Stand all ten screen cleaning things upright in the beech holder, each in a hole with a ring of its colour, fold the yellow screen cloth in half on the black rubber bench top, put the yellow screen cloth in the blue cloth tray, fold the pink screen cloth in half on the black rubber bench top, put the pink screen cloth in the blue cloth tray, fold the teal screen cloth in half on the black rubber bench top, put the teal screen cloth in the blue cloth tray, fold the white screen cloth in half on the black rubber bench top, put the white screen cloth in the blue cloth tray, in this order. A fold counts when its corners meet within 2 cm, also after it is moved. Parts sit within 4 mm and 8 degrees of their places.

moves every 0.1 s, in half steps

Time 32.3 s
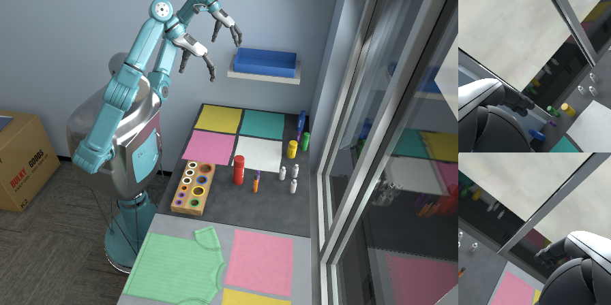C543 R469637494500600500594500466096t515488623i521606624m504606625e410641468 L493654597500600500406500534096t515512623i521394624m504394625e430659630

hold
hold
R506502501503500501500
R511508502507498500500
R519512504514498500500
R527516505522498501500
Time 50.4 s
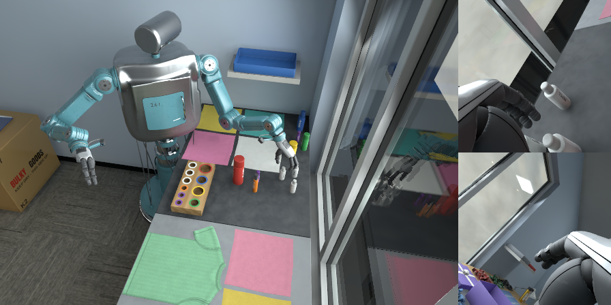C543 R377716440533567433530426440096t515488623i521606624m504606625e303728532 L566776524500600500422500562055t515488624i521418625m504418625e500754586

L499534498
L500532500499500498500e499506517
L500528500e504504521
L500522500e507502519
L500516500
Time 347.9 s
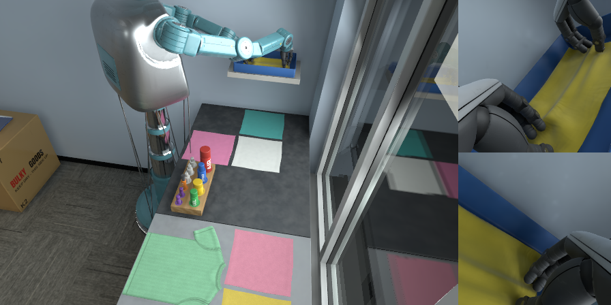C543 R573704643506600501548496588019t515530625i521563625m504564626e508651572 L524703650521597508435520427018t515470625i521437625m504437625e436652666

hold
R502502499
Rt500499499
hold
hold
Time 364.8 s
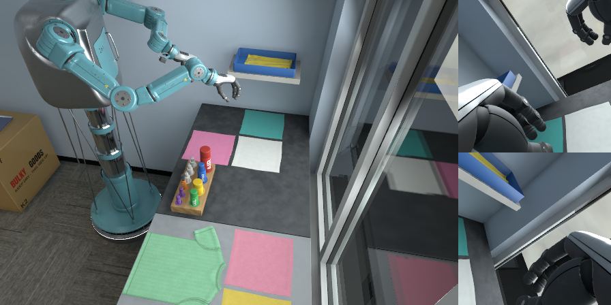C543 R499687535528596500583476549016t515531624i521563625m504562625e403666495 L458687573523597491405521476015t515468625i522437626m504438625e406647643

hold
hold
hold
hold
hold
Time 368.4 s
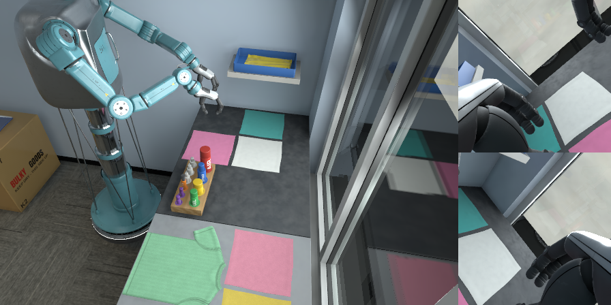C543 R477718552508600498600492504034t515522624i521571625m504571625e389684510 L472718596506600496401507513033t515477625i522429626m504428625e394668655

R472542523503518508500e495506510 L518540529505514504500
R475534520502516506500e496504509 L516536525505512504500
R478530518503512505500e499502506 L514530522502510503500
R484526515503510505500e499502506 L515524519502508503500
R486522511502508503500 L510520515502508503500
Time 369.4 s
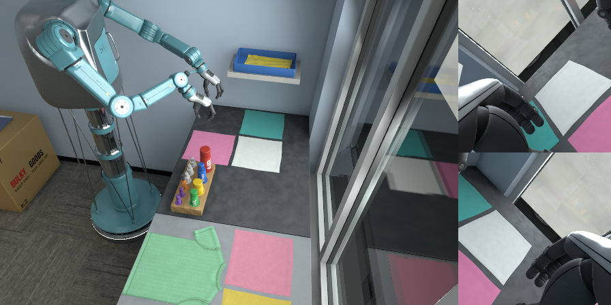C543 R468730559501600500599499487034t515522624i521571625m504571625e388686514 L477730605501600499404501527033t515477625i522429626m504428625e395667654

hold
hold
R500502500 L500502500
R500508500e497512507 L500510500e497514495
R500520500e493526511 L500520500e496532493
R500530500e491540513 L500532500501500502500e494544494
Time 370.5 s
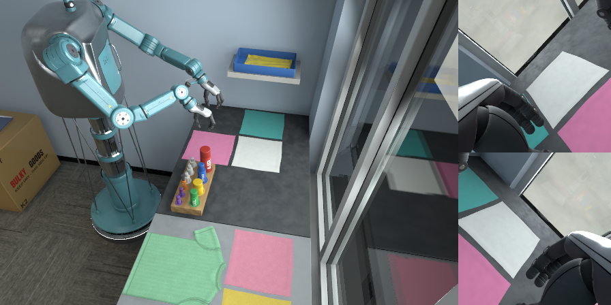C543 R468746559500600500599500487034t515522624i521571625m504571625e385702518 L477746605500600500404500527033t515477625i522429626m504428625e393684651

R500542500e497548507 L500542500e497550499
R500540500e499546506 L500540500e498550501
R500542500e499546506 L500542500e498550501
R500540500e499546506 L500540500e498550501
R500542500e497548507 L500542500e499550498
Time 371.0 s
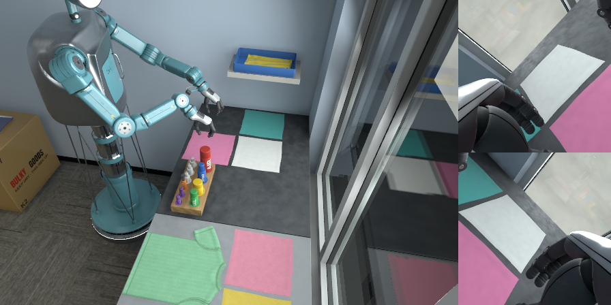C543 R468756559500600500599500487034t515522624i521571625m504571625e384714519 L477756605500600500404500527033t515477625i522429626m504428625e393698651

R500542500e499546506 L500542500e500550500
R500544500e499546506 L500542500e500550500
R500540500e499546506 L500540500e500550500
R500542500e499546506 L500542500e500550500
R500540500e499546506 L500540500e500550500
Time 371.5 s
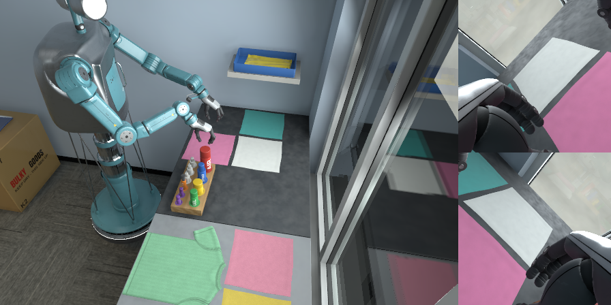C543 R468768559500600500599500487034t515522624i521571625m504571625e383726521 L477768605500600500404500527033t515477625i522429626m504428625e393711651

R500540500e499546506 L499540498e500550500
R500540500e499546506 L502540499e500550500
R500542500e498548508 L500542500e500550500
R500542500e498548508 L500542500e500552500
R500540500e498548508 L500540500e501552502
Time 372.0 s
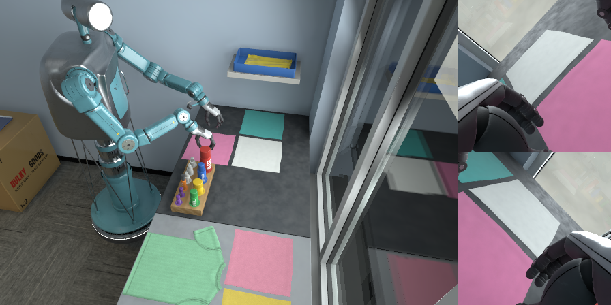C543 R468779559500600500599500487034t515522624i521571625m504571625e382739522 L477779605500600500404500527033t515477625i522429626m504428625e392724651

R500542500e498548508 L500542500e500554500
R500540500e496548509 L500540500e497554499
R500532500e498548511 L500534500e498554501
R500522500e499542510 L502522499e500546500
R500514500e498526511 L500512500e499530498
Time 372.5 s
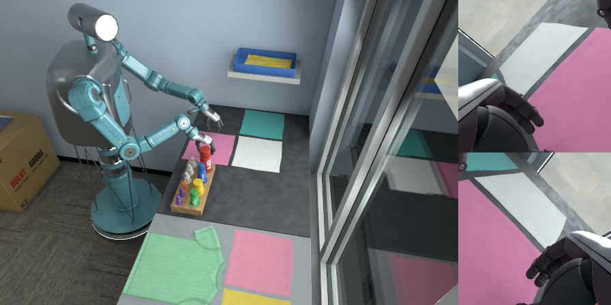C543 R468787559501600500599499487034t515522624i521571625m504571625e382751525 L477787605500600500404500527033t515477625i522429626m504428625e392738651

R500504500 Le498512497
hold
hold
hold
hold
L500502500
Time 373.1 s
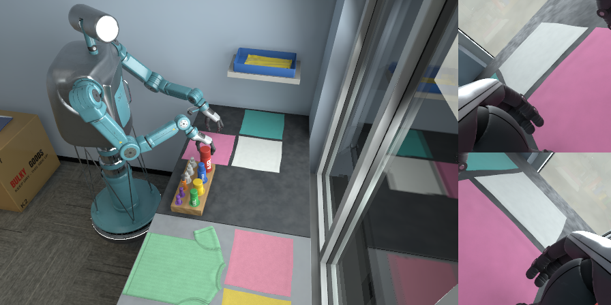C543 R468787559501600500599499487034t515522624i521571625m504571625e381752526 L477787605500600500404500527033t515477625i522429626m504428625e392739651

R500504500e504498491 L500504500
R500508500e506498484 L500508500
R500512500e505498482 L500512500499500498500
R500516500e504498483 L500516500
R500518500502502499500e503498486 L498518501
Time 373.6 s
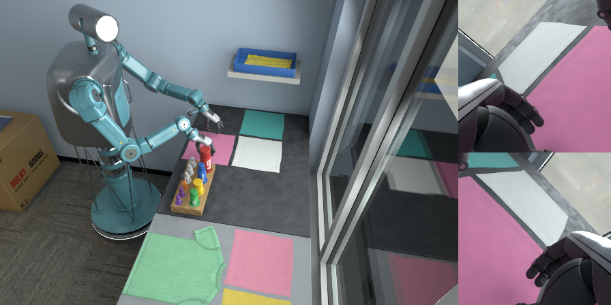C543 R468789559500600500599500487034t515522624i521571625m504571625e383752522 L477789605501600499404501527033t515477625i522429626m504428625e391740651

R502518499e503498486 L498520501
R500520500e503498486 L500518500
R500516500e503498486 L500516500
R500512500499500498500e503498486 L500514500
R500508500e506498487 L500510500
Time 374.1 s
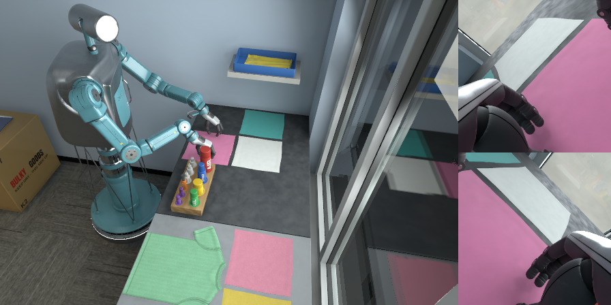C543 R468794559501600500599499486034t515522624i521571625m504571625e384751519 L477794605501600499404501527033t515477625i522429626m504428625e391740650

R500506500e506498487 L500506500
L500502500501500497500
hold
hold
hold
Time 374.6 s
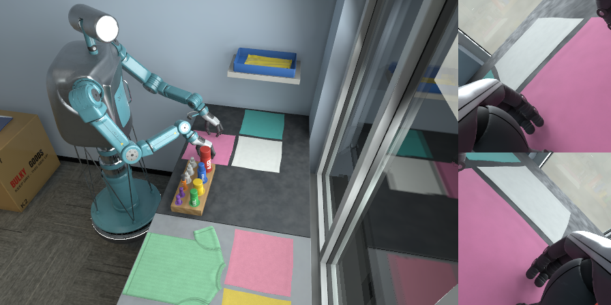C543 R468794558502600500599498486034t515522624i521571625m504571625e385751517 L477794605502600500404502527033t515477625i522429626m504428625e391741650

R500504500 L500504500
R500506500 L500506500
R500506500 L500506500
R500506500 L500506500
R500506500 L500508500
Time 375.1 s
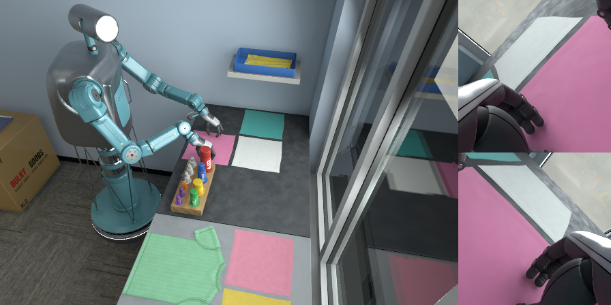C543 R468795558502600500599498486034t515522624i521571625m504571625e384751518 L477795605502600500404502527033t514477625i522429626m504428625e391741649

R500508500
R500508500 Lt501500500
Rt501500501
hold
L498506501
hold
Lt502501500
hold
Rt502500500
hold
L500506500499498503500
R499506498501500502500
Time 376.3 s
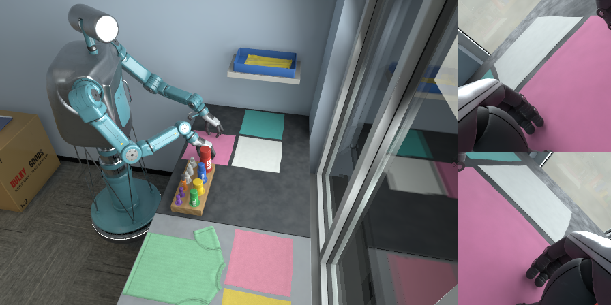C543 R468795559501600500599499486034t514522624i521571625m504571625e385751518 L477795605502600500404502527033t515477624i522429626m504428625e391740649

R500506500499500503500 L500506500500500504500
R500506500499500503500t502499501
R500506500499500503500 L500508500502500503500i499499499
hold
Lt499500500
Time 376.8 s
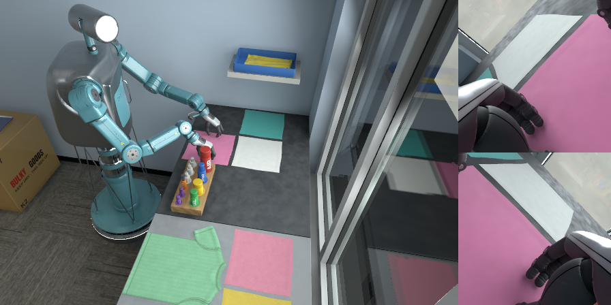C543 R468795558499600500599501486034t515523625i521571625m504571625e385751518 L477795605500600500404500527034t516478624i521429625m504429625e392740648

R498508501t503499500 L498506501
Li500498501
Lt500495499i500501500m500501500
Lt500494499i500502500
Lm500502500
hold
Lt499500500
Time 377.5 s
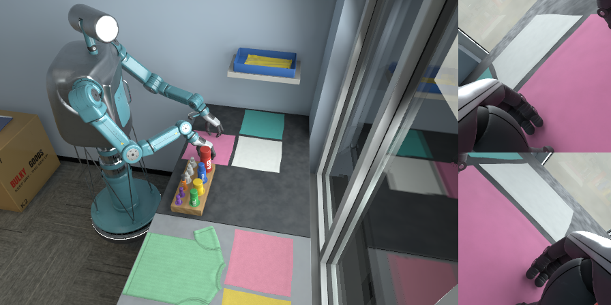C543 R468795559499600500599501486034t515522625i521571625m504571625e385751518 L477795605500600500404500527028t516473623i521430625m504429625e392740648

Lt499505501i500499501m500499501
Rt502503499i500498500m500498500 Lt499501501i500501501m500502501
Rt501505500i500496500m500495500 Lt500498501i500503501m500504501
L498508501500500500500i500505500m500505500
R497506499t500504500i500495500m500495500 Lt500495500i500506500m500506500
R497508499t500506500i500495500m500501500 Lt500495500i500507500m500506500
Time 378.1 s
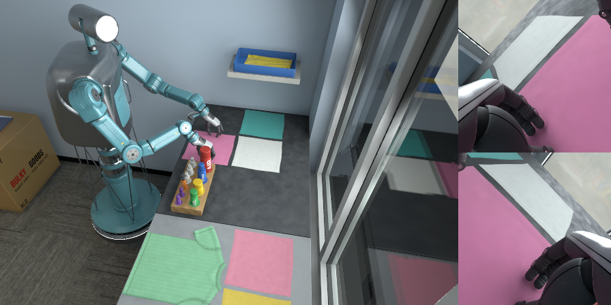C543 R468795559499600500599501486027t515525625i521568625m504567625e385751518 L477795605501600500404501527025t515472625i521433626m504431626e391740649

Rt500506500i500495500 Li500507500m500501500
Rt500503500i500494500 Lt500496500i500507500m500501499
R499508498t500501499i500494500 Lt500496500i500507500
R499506498i500493500 Lt500496500i500508499
Ri500492499 Lt500495500i500503499
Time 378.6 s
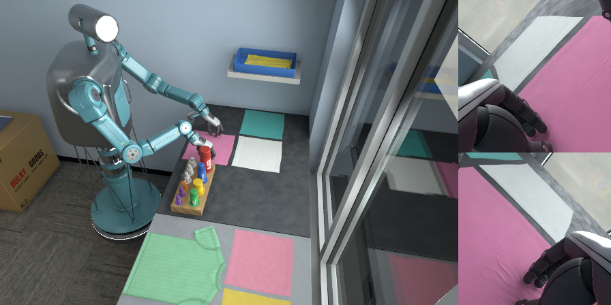C543 R468795559500600500599500486025t515526624i521563626m504570625e385751518 L478795605501600500404501527014t515466625i521440627m504432625e391740649

Ri500491499 Lt500495500
R497508499t501510498i499491497m500497499 L494508502t500495500
Rt500502500i500497499m500498500 Lt500495500
Rt500504500m500495500 Lt500495500
Rt500501501m500496500 Lt500494500
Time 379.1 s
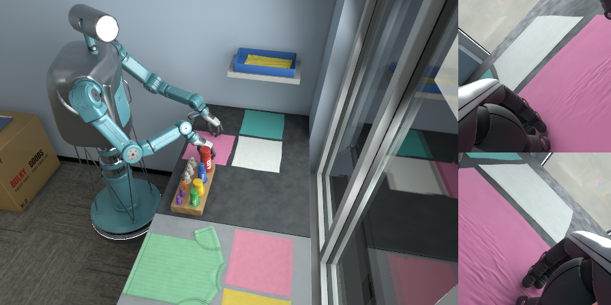C543 R469795559500600500599500486017t515531624i521557625m504568625e385751518 L477795605501600500404501527008t515459625i521438626m504432625e391740649

Rm500495500
Rt500503500m501500500 Lt500496500
R497508499t500505500m500501500 Lt500496498i500508498m500502500
R497508499 Lt501485494i499517495m500508498
Rt500505500 Lt502476489i499522492m500511497
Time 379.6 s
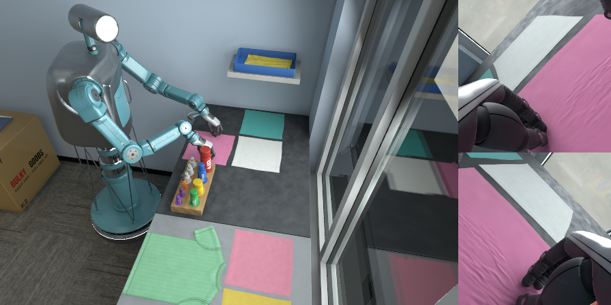C543 R468795559500600500599500486015t515532625i521558626m504567625e385751518 L477795605501600500404501527001t516453624i521440626m504433625e391740649

Rt500506500 L498508501t503476488i499521491m500510496
Rt500507498i499496499m500498500 Lm500506498
Rt502517494i499489496m500494498 Li496517492
Rt503527489i499483493m501490497 Lt503489494i496505498m501504499
Rt503526488i499484493m501491497 Lt502491495
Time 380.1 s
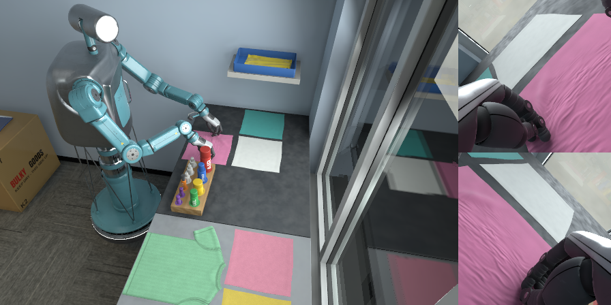C543 R468796559499600500599501486000t515543622i521552624m504563624e385751518 L477796605500600500404500527000t514438618i522454622m503441623e391740649

Rt503519491i499487494 Li498507497
hold
Rm500496499 Li498509496
Rt505515493i498486494
hold
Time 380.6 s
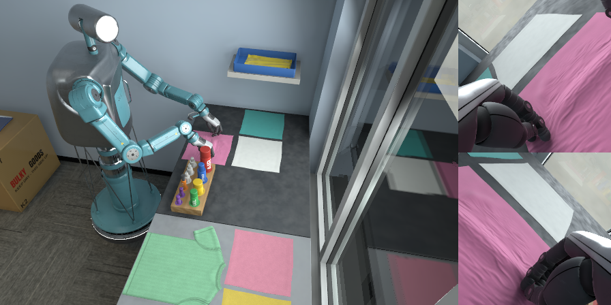C543 R468796559499600500599501486000t513548620i521552624m505557623e385751518 L477796605500600500404500527000t514438618i523454622m504440623e391740649

Rt505516493m500498499 Li497508496
Rt502491504i500502501m499503502
Rt502495504i500498501m499500503
Rt503497503
R500500500500500500500t502502501i500497500m500497501
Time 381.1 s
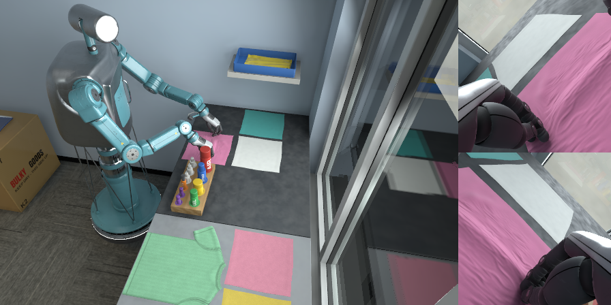C543 R468795559500600500599500486000t513543624i521551626m504558625e385751518 L477796605500600500404500527000t513439618i520453622m503440623e391740648

R500502500t502504500i500496499m500495500 Lt505490495
Ri500495499m500494500
Rt502504500m500494500
Rm500494500
R500500500m500493499
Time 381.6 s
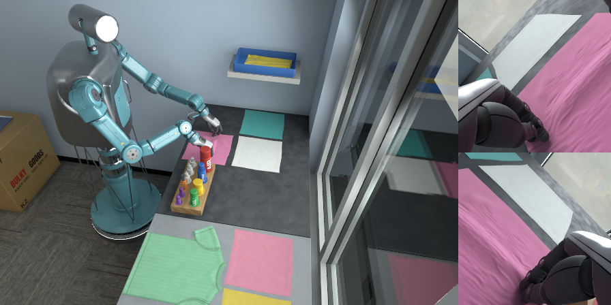C543 R469795559500600501599500486000t513543625i522551626m504553627e385751518 L477796605500600500404500527000t513439618i520453622m503440623e391740649

Rt502508497i499493497m501495498
R500502500t503519493i498486494m501492496
Rt505529488i497480491m501490495
R500502500t505528488i497483492m501491495 Lt505492496i500508496m501503499
R499504498t504512495i498495498m500501498 Lt503506502i500497500m501498500
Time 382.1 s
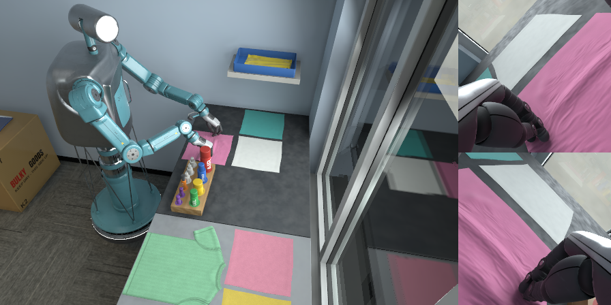C543 R469795559500600500599500486000t513547624i522548625m504550626e385751518 L477796605500600500404500527000t513438618i522453622m503440623e391740649

R498506497t503486501i500514501m499516500e504498488 Lt501525506i501482503m500490502
R498506497t502474500i500525500m500523500 L500500500t499542507i501477503
Rt503477500i501526499m500522501 Lt500540506i500475503m500488502
Rt502474500i499523499m501517500 Lt501536507i501477504m501485503
Rt501480499i498516498m501512499 L501504502t503519501i499486501m502485502
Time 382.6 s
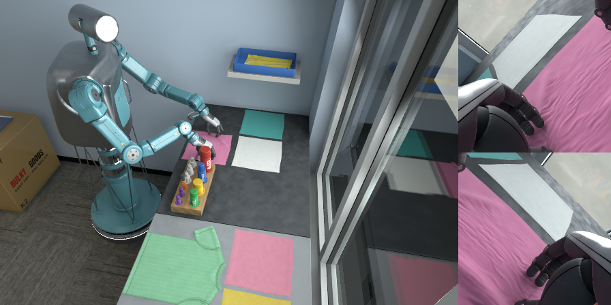C543 R468795558500600500599500486032t515525624i522574625m504572625e386750517 L477795605500600500404500527027t513473624i522432625m503430625e391740649

Rt501484499i499505500m501510500 Lt503513500i499489501m502487501
Rt500489499i500498501 Lt503511500i498491501
R500504500t500502500i501499501 Lt502510500i499493500m501492501
Rt500514500i500495501m500498501
Rt500525498i500490499m499493500 Lt500498500i500499500m500497500
